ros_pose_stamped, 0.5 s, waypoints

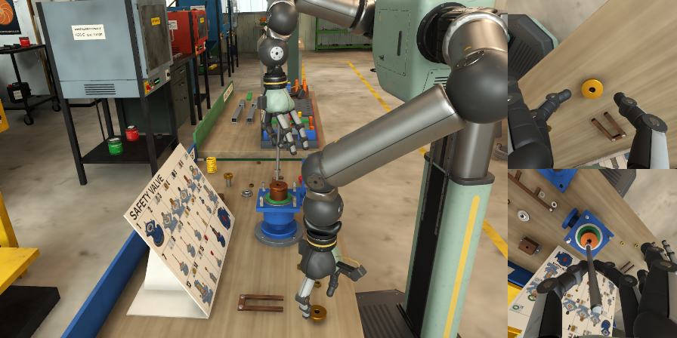R 454 75 1074, -3 4 -100, -57 82 5, 2, tips 0 -13 144, 23 78 145, 0 7 146, -23 80 145. L 416 420 831, 0 -1 -100, 76 65 0, 66, tips 0 43 145, 23 -103 129, 0 -40 146, -23 -103 129. Base. Camera 586 1059 1434, -6 -91 -40, -100 8 -4
right_pose: {position: {x: 0.4544, y: 0.0753, z: 1.0744}, orientation: {x: 0.302, y: -0.953, z: -0.022, w: 0.010}}
right_gripper: {position: 0.0024}
right_thumb: {thumb_x: 0.0000, thumb_y: -0.0134, thumb_z: 0.1439}
right_index: {index_x: 0.0230, index_y: 0.0781, index_z: 0.1446}
right_middle: {middle_x: 0.0000, middle_y: 0.0066, middle_z: 0.1463}
right_ring: {ring_x: -0.0230, ring_y: 0.0797, ring_z: 0.1446}
left_pose: {position: {x: 0.4164, y: 0.4200, z: 0.8311}, orientation: {x: 0.419, y: 0.908, z: -0.003, w: 0.000}}
left_gripper: {position: 0.0655}
left_thumb: {thumb_x: 0.0000, thumb_y: 0.0430, thumb_z: 0.1449}
left_index: {index_x: 0.0230, index_y: -0.1030, index_z: 0.1287}
left_middle: {middle_x: 0.0000, middle_y: -0.0402, middle_z: 0.1463}
left_ring: {ring_x: -0.0230, ring_y: -0.1028, ring_z: 0.1288}
base: {forward: 0.0000, left: 0.0000, turn_left: 0.000}

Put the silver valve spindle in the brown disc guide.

right_pose: {position: {x: 0.4543, y: 0.0764, z: 1.0631}, orientation: {x: 0.305, y: -0.951, z: -0.040, w: 0.024}}
right_gripper: {position: 0.0000}
right_thumb: {thumb_x: 0.0000, thumb_y: 0.0098, thumb_z: 0.1312}
right_index: {index_x: 0.0230, index_y: 0.0782, index_z: 0.1444}
right_middle: {middle_x: 0.0000, middle_y: -0.0291, middle_z: 0.1213}
right_ring: {ring_x: -0.0230, ring_y: 0.0798, ring_z: 0.1445}
left_pose: {position: {x: 0.4166, y: 0.4197, z: 0.8311}, orientation: {x: 0.419, y: 0.908, z: -0.003, w: 0.000}}
left_thumb: {thumb_x: 0.0000, thumb_y: 0.0426, thumb_z: 0.1448}
left_index: {index_x: 0.0230, index_y: -0.1024, index_z: 0.1289}
left_middle: {middle_x: 0.0000, middle_y: -0.0398, middle_z: 0.1463}
left_ring: {ring_x: -0.0230, ring_y: -0.1032, ring_z: 0.1293}
base: {forward: 0.0000, left: -0.0001, turn_left: 0.000}
